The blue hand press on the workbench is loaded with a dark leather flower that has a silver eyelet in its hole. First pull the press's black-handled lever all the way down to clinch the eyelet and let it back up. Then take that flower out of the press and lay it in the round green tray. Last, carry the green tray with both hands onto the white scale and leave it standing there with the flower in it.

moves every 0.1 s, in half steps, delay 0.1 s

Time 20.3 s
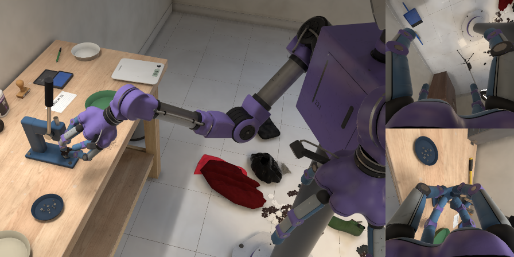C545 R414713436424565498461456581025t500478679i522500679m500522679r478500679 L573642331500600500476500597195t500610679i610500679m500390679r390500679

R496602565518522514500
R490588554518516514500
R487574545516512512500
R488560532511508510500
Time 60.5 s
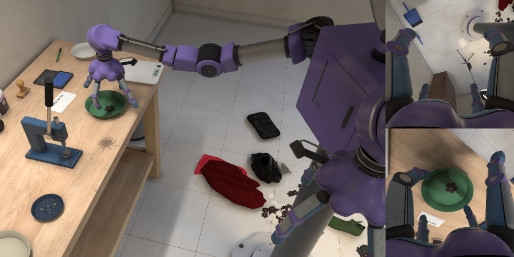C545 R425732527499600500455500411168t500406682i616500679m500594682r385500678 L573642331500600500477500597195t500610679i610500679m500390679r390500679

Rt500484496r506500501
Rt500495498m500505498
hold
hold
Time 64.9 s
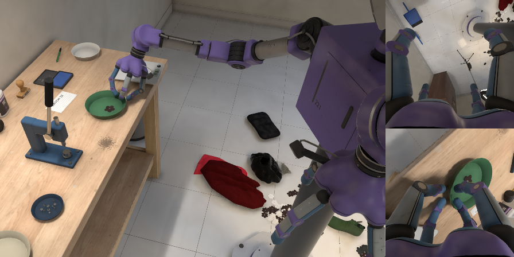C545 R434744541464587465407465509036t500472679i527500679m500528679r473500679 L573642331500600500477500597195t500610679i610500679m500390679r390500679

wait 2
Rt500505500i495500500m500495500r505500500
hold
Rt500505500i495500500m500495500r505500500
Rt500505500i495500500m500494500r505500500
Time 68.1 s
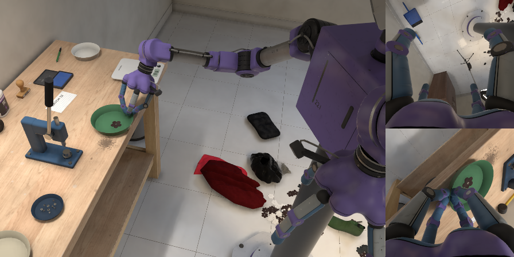C545 R446744512465588467406466508004t500488678i512501679m501512679r489500678 L573642331500600500477500597195t500610679i610500679m500390679r390500679

R505502408
R498500407
R494500406
R490500406m498483490
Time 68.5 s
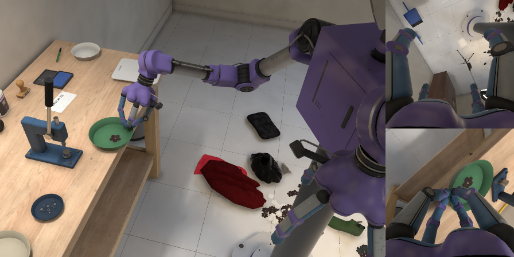C545 R447744493465588467406466508004t500488678i512500679m501512679r489500678 L573642331500600500477500597195t500610679i610500679m500390679r390500679

R488500406
R486500408
R484500409
R482500408
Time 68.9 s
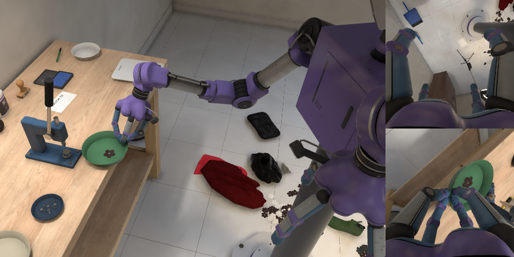C545 R444744473466588467406466508004t500488678i512500679m501512679r489500678 L573642331500600500477500597195t500610679i610500679m500390679r390500679

R480500410
R482500416
R484500424
R487500433
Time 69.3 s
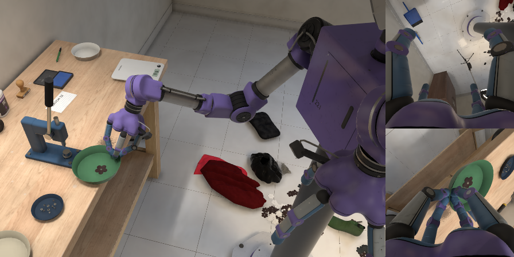C545 R440744455466588467406467508004t500488678i512500679m501512679r489500678 L573642331500600500477500597195t500610679i610500679m500390679r390500679

R488500445
R489500459
R492500469
R497500482
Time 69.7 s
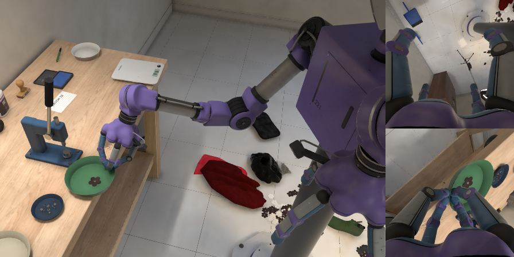C545 R438744444466588467406466508004t500488678i512500679m501512679r489500678 L573642331500600500477500597195t500610679i610500679m500390679r390500679

hold
R500500500i482496489m497483490
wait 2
R501496502t500506497i490498495m498491495r509500495
R501494502t500501500i500501500m500499500r501500500
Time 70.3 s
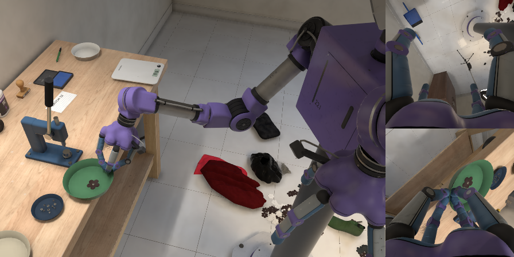C545 R437744443465588467406466508004t500488679i512500679m501512679r489499678 L573642331500600500477500597195t500610679i610500679m500390679r390500679

R503490503t500498500i502500500m500502500r498500500
R503488503t500496499i504500499m500504499r496500499
R503486505t500489500i510499499m499511499r489501499
R504482507t500478501i520499499m498521499r478501500
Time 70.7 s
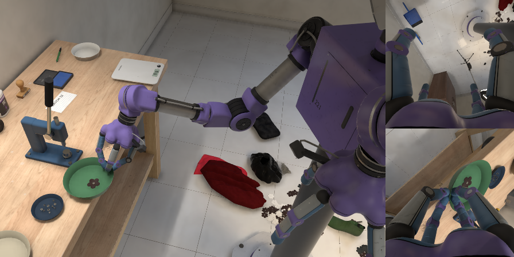C545 R438742443465588467406466508010t500485678i515501679m502515679r486499678 L573642331500600500477500597195t500610679i610500679m500390679r390500679

R507472511t500484500i517499500m499518500r482501500
R507464513t500492500i510500501m499510501r489500501
R507452517r497500501
R507444519t500501500
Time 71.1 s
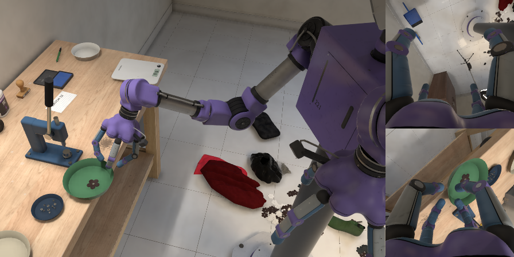C545 R439736446465588467406466509046t500467679i532500679m500533679r468500678 L573642331500600500477500597195t500610679i610500679m500390679r390500679

R504444522m500499500
R501452520
R499470513
hold
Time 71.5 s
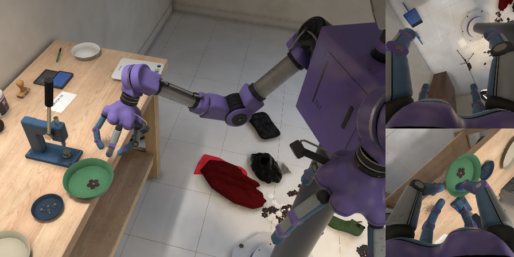C545 R440725450465588467406466509044t500468679i532500679m500532679r468500679 L573642331500600500477500597195t500610679i610500679m500390679r390500679

hold
hold
Rt500495502i505500502m500505502r495500502
Rt500469506i532500506m500532506r468500506
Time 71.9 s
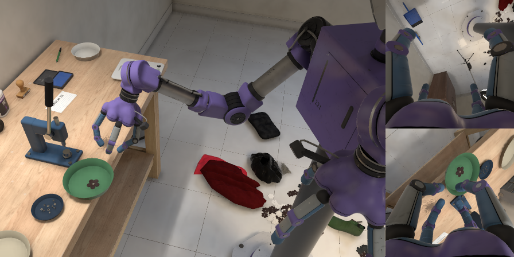C545 R440724450465588467406466508046t500467679i533500679m500533679r467500679 L573642331500600500477500597195t500610679i610500679m500390679r390500679

Rt500433500i570500500m500569500r430500500
Rt500417487i588500487m500586488r413500488
Rt500433480i576500477m500577477r424500477
Rt500458479i546500479m500547479r454500479
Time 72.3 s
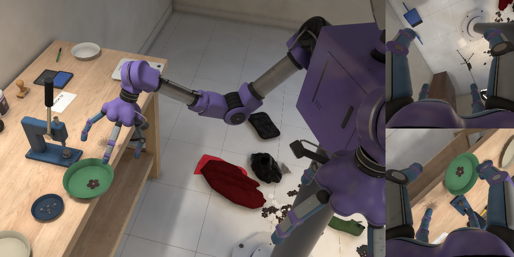C545 R440724450465588467406466508195t500383672i618500674m500616675r383500674 L573642331500600500477500597195t500610679i610500679m500390679r390500679

hold
Rt500491493
hold
Rt500499497
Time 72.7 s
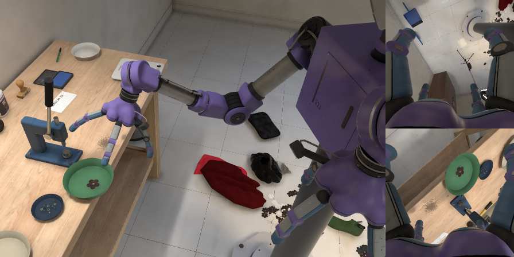C545 R440724450465588467406466508195t500364660i638500662m500638662r362500662 L573642331500600500477500597195t500610679i610500679m500390679r390500679

hold
R500498508502502499500 L496502501503500503500t500488500i488500500m500512500r512500500
R498496525506508498500 L488506501508502508500
R497494542507512496500 L480512501516506512500t500489500i489500500m500511500r511500500
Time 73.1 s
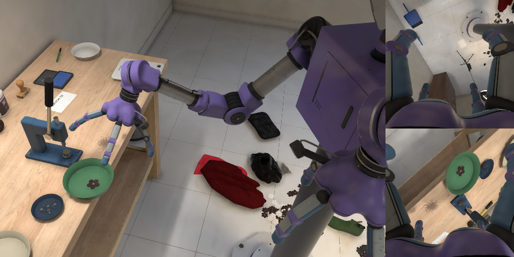C545 R440724453465588469406466510195t500364659i638500662m500638662r362500662 L572643331497600503477497597181t500600679i600500679m500400679r400500679

R495494553507516494500 L472516503519506516500t500494500i489500500m500511500r511500500
R494494562507518494500 L469518506521506515500t500495500i489500500m500511500r511500500
R494494570507522494500 L467518507519508516500t500495500i489500500m500511500r511500500
R493496574507524494500 L464518505519508516500t500494500i489500500m500511500r511500500
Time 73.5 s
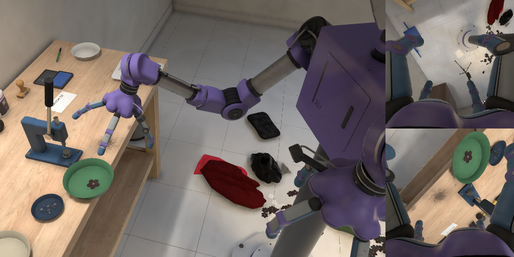C545 R439723466465591478407470521195t500364659i638500662m500638662r362500662 L565646333487598518483480597161t500593679i588500679m500412679r412500679

R493498584506526492500 L464518505516508514500t500493500i489500500m500511500r511500500
R492500595504530491500 L466516505514508513500t500492500i489500500m500511500r511500500
R492502603501534489500 L469514506511506511500t500491500i489500500m500511500r511500500
R493504605501536489500 L470514506511506510500t500491500i488500500m500512500r512500500
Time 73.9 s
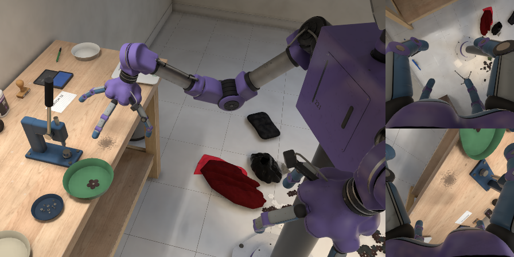C545 R438723486468594488412475541195t500364659i638500662m500638662r362500662 L558649334478593530491468594139t500583679i575500679m500425679r425500679

R495506605501536487500 L470516506508506508500t500491500i488500500m500512500r512500500
R496506604499536488500 L469516508508506508500t500491500i488500500m500512500r512500500
R496508604499536488500 L469516506508504508500t500491500i488500500m500512500r512500500
R496508604499536490500 L467516507509504510500t500489500i488500500m500512500r512500500
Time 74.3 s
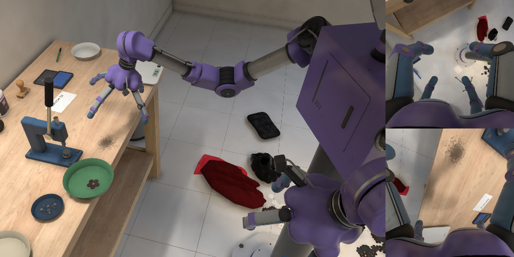C545 R437724508474596495424483563195t500364659i638500662m500638662r362500662 L551652336474589537497461592113t500572679i561500679m500439679r439500679

R499508606499536490500 L465516509509504510500t500488500i487500500m500512500r512500500
R500508603497534490500 L461516510511506510500t500488500i487500500m500513500r513500500
R502506601497534490500 L456518514511506510500t500488500i487500500m500513500r513500500
R501506599499534490500 L449522518510506508500t500487500i487500500m500513500r513500500
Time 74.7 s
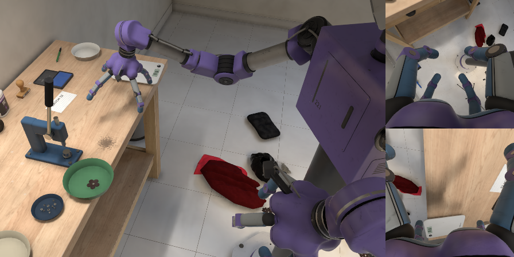C545 R437726530481598499442489581195t500364659i638500662m500638662r362500662 L543656338469584545504454589084t500557679i546500679m500454679r454500679

R503506588500530492500 L439526520511506510500t500487500i487500500m500513500r513500500
R503504576500526494500 L429534527515506509500t500487500i489500500m500512500r512500500
R503502567500524494500 L427538530515506509500t500487499i494500499m500506499r506500499
R503504565500524494500 L427540530515506509500t500487499i496500499m500504499r504500499
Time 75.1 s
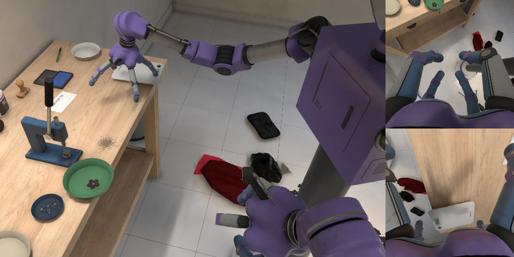C545 R438727545486599502458493590195t500364659i638500662m500638662r362500662 L532660342466578553509447584056t500543679i534500679m500467680r467500680

R506504571498524494500 L430540531513506509500t500498500i496500499m500504499r504500499
R507502575499526496500 L430540533512504507500t500498500i499500500m500501500r501500500
R507502581500528494500 L423546537512504507500t500499499i498500499m500502499r502500499
R508504587500532494500 L416554543514506507500t500497499
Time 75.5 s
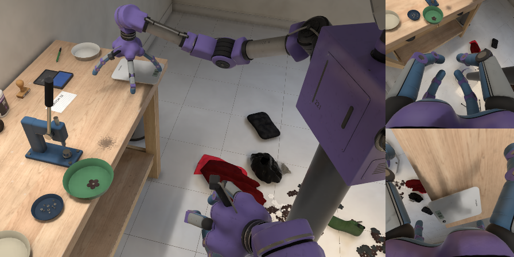C545 R439728563492600503478495597195t500364659i638500662m500638662r362500662 L515670350464569563517438577045t500535679i530500678m500470678r470500678

R511504590498534494500 L411562546515508509500t500499500i499500500m500501500r501500500
R514504592499534496500 L410566551512506507500i499500500m500501500r501500500
R514500583499532498500 L408570551510506508500
R513502571499528498500 L409572553508506508500t500497501i501500501m500498501r498500501
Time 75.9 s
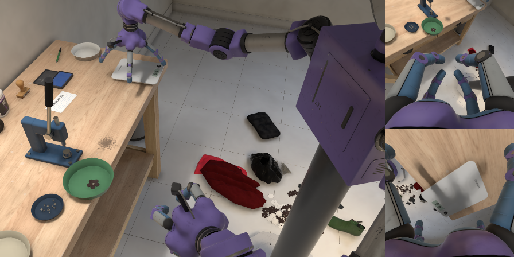C545 R442728582497600502502498600195t500364659i638500662m500638662r362500662 L496683361465560572525432569043t500534679i529500678m500471678r471500678

R509502558500524500500 L411574555508506508500t500499500i499500500m500501500r501500500
R507500544500518500500 L413574554506504509500t500497500i502500501m500498501r498500501
R506500530502512499500 L413574554504504509500
L413576556503504510500
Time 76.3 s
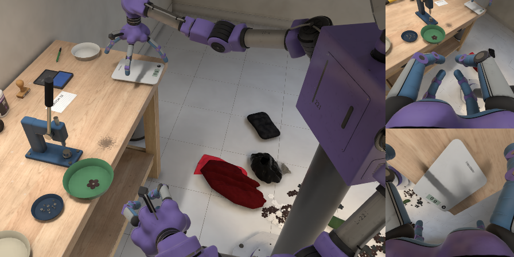C545 R444729592498600502517498599195t500364659i638500662m500638662r362500662 L477699373466554577532429563042t500531679i530500679m500470679r470500679

R499500502 L413576556501502510500
L415576555499500511500
L416574557497500511500
L416574559494498510500
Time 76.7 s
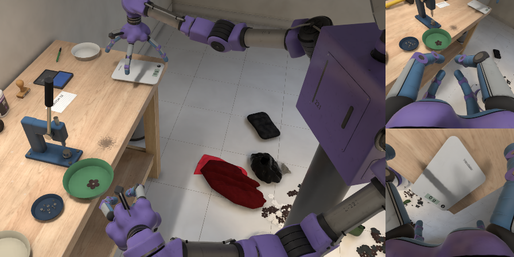C545 R444729592498600503517498599195t500364659i638500662m500638662r362500662 L459715386465551579539432562042t500530679i531500679m500469679r469500679

L420570558492496508500
L426566557489496507500
L433560551489498507500
L443550544489498505500
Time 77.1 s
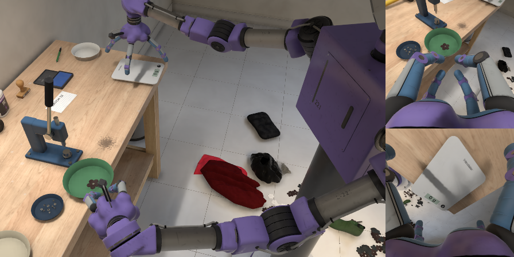C545 R444729592498600503517497599195t500364659i638500662m500638662r362500662 L444729399463554576542437565042t500530679i531500679m500469679r469500679

L455540535488496503500
L465530526488496503500
L477522514490498503500
L488510503
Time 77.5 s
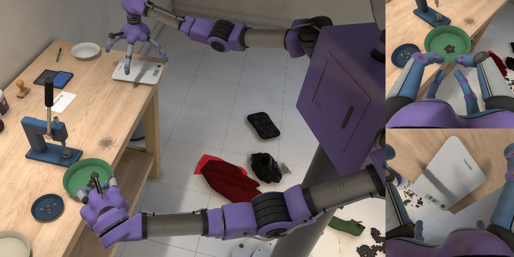C545 R444729592498600503517497599195t500364659i638500662m500638662r362500662 L436737405462558572543442569042t500530679i531500679m500469679r469500679

hold
hold
hold
hold
L499500498
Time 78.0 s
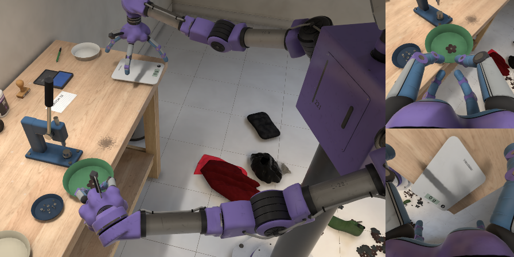C545 R444729592498600503517498599195t500364659i638500662m500638662r362500662 L436737405462559571542443570042t500530679i531500679m500469679r469500679

hold
L499498498
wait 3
R501514498t500505505i494500503m500494503r506500503
R503530497
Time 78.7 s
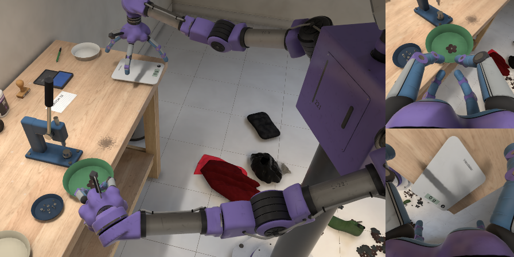C545 R444729592498600503517498599195t500364659i638500662m500638662r362500662 L436737405462559571542443570042t500530679i531500679m500469679r469500679

R503546497i495500502m500495502r505500502
R501552498t500500499i499500501
R501554496t500505503i490500506m500490506r510500506
R501552498500498500500t500501500i496500503m500496503r504500503
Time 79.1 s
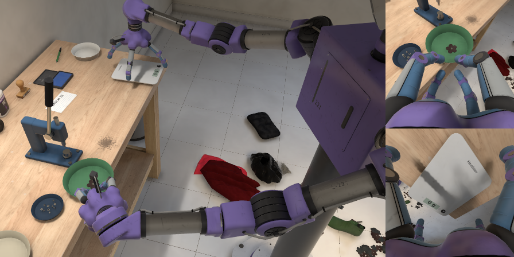C545 R444738591498600503517498599195t500368663i632500665m500632665r368500665 L436737405462559571542443570042t500530679i531500679m500469679r469500679

R502542499t500507504i485500507m500485507r515500507
R499530498500500500500t500498500i504500497m500504497r496500497
Rm500506496
R500504500
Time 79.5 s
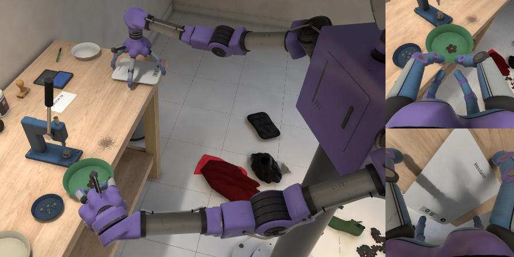C545 R445746591499600502516498599195t500372665i625500669m500624669r376500669 L436737405462559571542443570042t500530679i531500679m500469679r469500679

R501500502
hold
hold
Rt500514510i489500507m500488509r512500509
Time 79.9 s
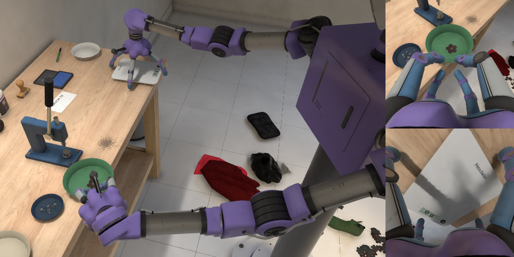C545 R445747591499600503516498599195t500369665i631500666m500631665r370500665 L436737405462559571542443570042t500530679i531500679m500469679r469500679

hold
Rt500513509i489500507r513500509
Rt500502501m500492504
Rt500501500i496500503r502500501
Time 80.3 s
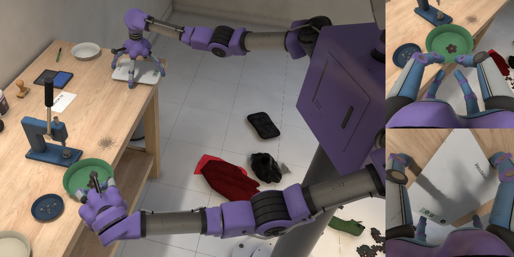C545 R445747591499600503516498599195t500383675i619500673m500619674r380500674 L436737405462559571542443570042t500530679i531500679m500469679r469500679

Rt500501500i496500502
Rt500499499i498500501m500497501r507500503
Rt500505502i488500505m500487505r518500507
Rt500513504i476500508m500475508r530500510
Rt500519506i467500509m500468508r539500511
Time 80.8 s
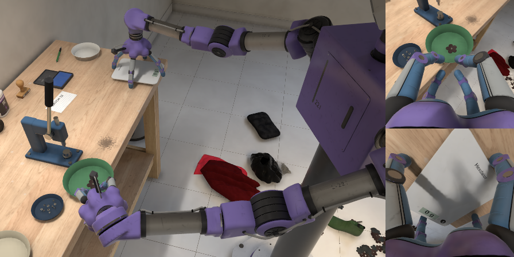C545 R445746591499600503516498599195t500386675i617500674m500609677r381500674 L436737405462559571543443570042t500530679i531500679m500469679r469500679

Rt500496499i498500501m500511496r503500501
Rt500489497i499500501r503500501
Rt500486496i498500502m500526492
Rt500495498m500510496r505500502
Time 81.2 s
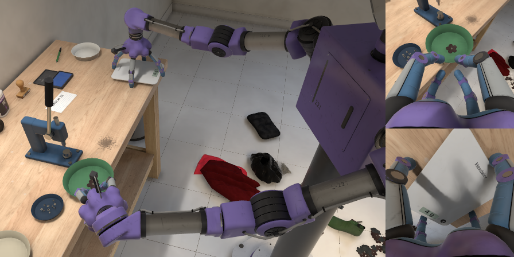C545 R445746591499600502516498599195t500385676i619500674m500611677r381500674 L436737405462559571542443570042t500530679i531500679m500469679r469500679

Rt500501500i495500503m500502499r506500503
hold
R499500498t500501501i494500503r507501504
R497502490499500498500r508501503
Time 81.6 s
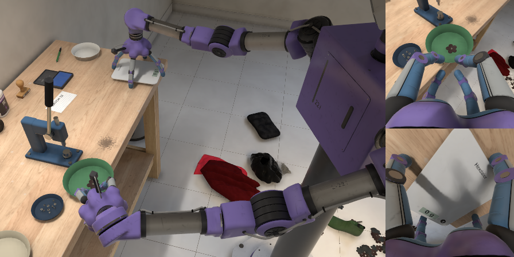C545 R445746591498600503516498599195t500384675i618500675m500616675r381500674 L436737405462559571542443570042t500530679i531500679m500469679r469500679

R495502481i494500502r509501504
R491502467497500497500i493499502r509499504
R490502455495500497500r510497504
R487502441i492498503
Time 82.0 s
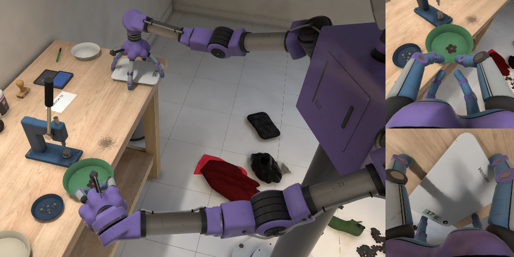C545 R444746585500600501516499599195t500384676i618501674m500616675r381502674 L436737405462559571542443570042t500530679i531500679m500469679r469500679

R486502429i492498503r511496505
R480502414498502501500
R479504406i491497504m500497502r511496505
R478502402498502501500i490497504m500496502r512496505
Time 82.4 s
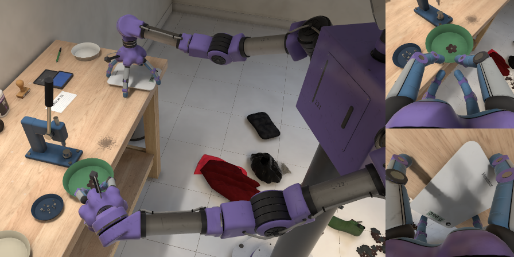C545 R440746570500600501517499598195t500384676i618501674m500619674r382501675 L436737405462559571542443570042t500530679i531500679m500469679r469500679

R478502400498502501500
R477502398i489497505m499494503r513497505
R478502400498504499500
R477502398498504501500i488498505m499494503r514498505
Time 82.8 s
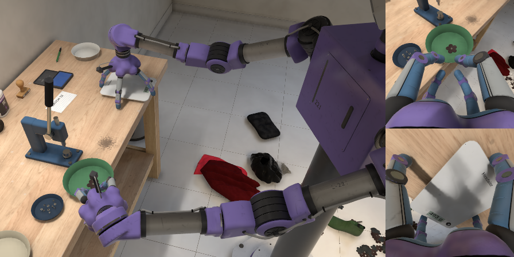C545 R436746550500600501519499598195t500384676i619500674m500618675r382499675 L436737405462559571542443570042t500530679i531500679m500469679r469500679

R477502398m500493503
R480502400498502501500i487498505r514499505
R477502398i486498506
R478502400500502500500i485498506m499492503r514499505
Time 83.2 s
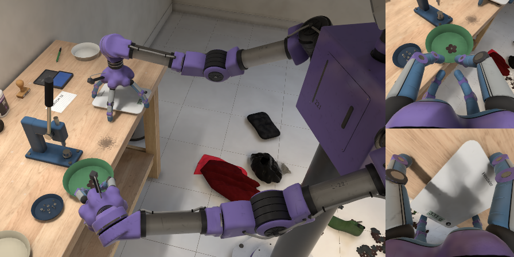C545 R431746531500600501521500598195t500384676i619500674m500618675r383499675 L436737405462559571542443570042t500530679i531500679m500469679r469500679

R477502398
R479502396498502501500i484499506r515499505
R479502398m500492503
R477502398i483499506
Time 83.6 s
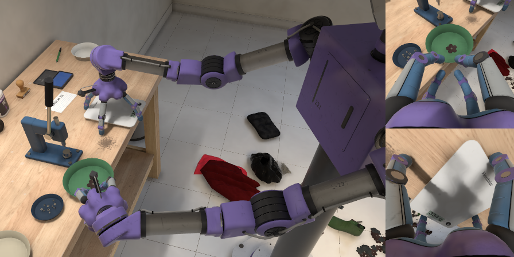C545 R427746511500600501523499597195t500384676i619500674m500617675r383499675 L436737405462559571542443570042t500530679i531500679m500469679r469500679

R478502400r516500506
R482502408i482499506m500491503
R484502415498500501500r516500506
R486500429496500501500i481500507m500490504
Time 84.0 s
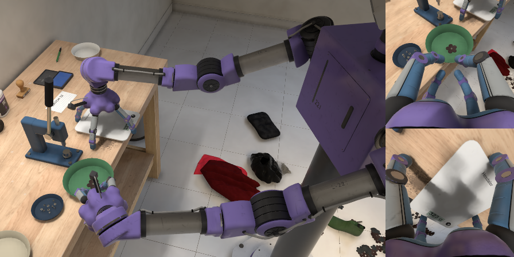C545 R423747493500600501523500597195t500384676i618499674m500617674r382499674 L436737405462559571542443570042t500530679i531500679m500469679r469500679

R488500439497500503500r517500507
R492500455497500505500i481500507r518501507
R493500467
R495500481i481502506m500490504
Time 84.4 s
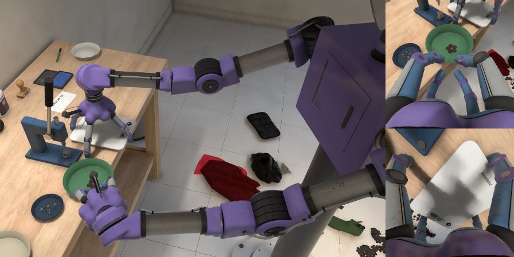C545 R421746484499600500523501597195t500384676i616498675m500617675r381501674 L436737405462559571542443570042t500530679i531500679m500469679r469500679

Rr520499507
Ri481503506m500489504r521499507
hold
Ri481504507m500489505r522500508
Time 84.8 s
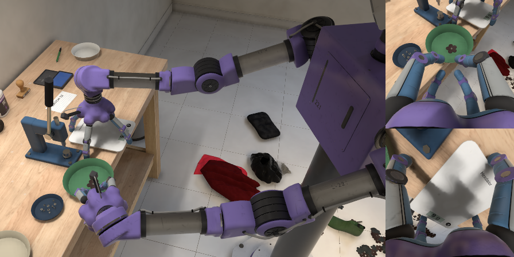C545 R421746483499600499523501597195t500384676i616498675m500616675r382500674 L436737405462559571542443570042t500530679i531500679m500469679r469500679

Rt500488491i495504499m500504496r508500500
Ri497504497m500506494r506500499
Ri499504496m500507493r504500498
Ri500502497m500507494r502501498
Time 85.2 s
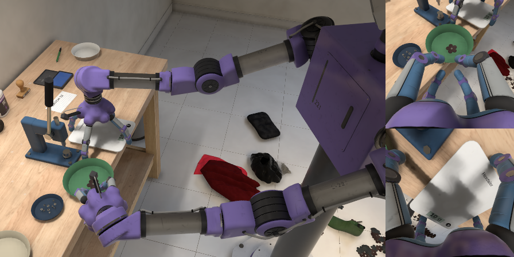C545 R421747482498600499523501597195t500374668i618501671m500620671r382500672 L436737405462559571542443570042t500530679i531500679m500469679r469500679

Ri502501498m500506497r499501498 L500500500
Ri503500498m500505498r498501498
R500496500i506499498r496500498
R500488500i507498498m500501500r495500498
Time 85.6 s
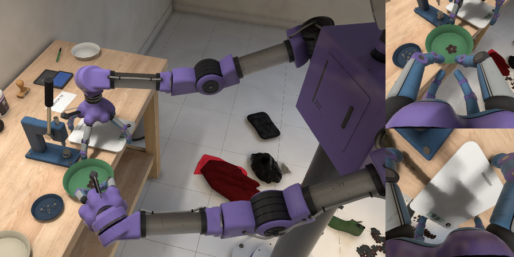C545 R421746482497600499523502597195t500372667i620502669m500627667r380500669 L436737405462559571543443570042t500530679i531500679m500469679r469500679

R500478500i506498498r493500498
R500472500
R500466500i502499500r496500499
R500458500
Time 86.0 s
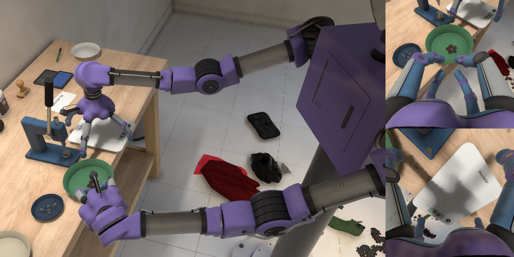C545 R421741482497600499523502597195t500372667i627500667m500628667r373500667 L436737405462559571542443570042t500530679i531500679m500469679r469500679

R500454500
R500456500
R500468500
R500484500
